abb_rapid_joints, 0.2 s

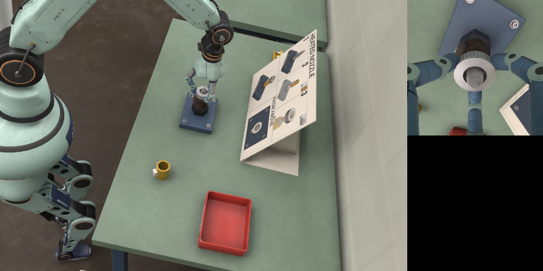R joints 2 26 99 1 48 24, 492 -20 114, -1 0 -100, 90 -44 -1, 39, tips 0 -28 146, 24 14 146, -24 13 145. Torso joints 282. Base. Camera 140 -859 1018, 27 57 -78, 96 -24 15
MoveAbsJ [2.4,25.8,99.0,0.6,48.3,23.7], vmax, fine, tool0;
g_MoveTo 39.3;
Set_thumb [0.0,-28.0,145.8];
Set_index [23.8,14.3,145.9];
Set_middle [-23.6,13.4,145.2];
Set_torso [281.5];
Set_base [0.0,0.0,0.0];

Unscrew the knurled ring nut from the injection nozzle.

MoveAbsJ [2.3,25.9,98.5,0.2,49.1,-6.5], vmax, fine, tool0;
g_MoveTo 24.8;
Set_thumb [0.0,-9.8,138.3];
Set_index [2.4,-0.2,133.8];
Set_middle [-3.2,2.1,134.7];
Set_base [-0.1,0.1,0.0];
